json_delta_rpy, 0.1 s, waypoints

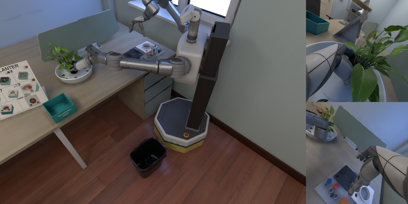R 498 -114 1008, 9 5 -99, 98 -15 8, 104, tips 9 -10 133, 25 112 135, 7 113 135, -11 113 131. L 941 224 815, 89 -12 -44, -14 -99 0, 72, tips 12 -9 134, 25 -102 137, 7 -93 135, -11 -46 61. Base. Camera -46 1094 1681, 21 -63 -75, -95 -33 1

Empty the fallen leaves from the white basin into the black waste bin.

{"right": {"position": {"x": -0.5, "y": 0.9, "z": 0.3}, "rotation": {"roll": 0.1, "pitch": 0.1, "yaw": 0.1}}, "left": {"position": {"x": 0.4, "y": 0.3, "z": 0.3}, "rotation": {"roll": 0.0, "pitch": 0.4, "yaw": 0.0}, "grip": 0.57, "thumb": {"thumb_x": -0.1, "thumb_y": -15.7, "thumb_z": -0.9}, "index": {"index_x": 0.1, "index_y": -0.9, "index_z": 0.2}, "middle": {"middle_x": -0.1, "middle_y": 13.5, "middle_z": -2.1}, "ring": {"ring_x": 0.6, "ring_y": -1.5, "ring_z": -0.5}}, "base": {"forward": 0.3, "left": 0.0, "turn_left": 0.0}}
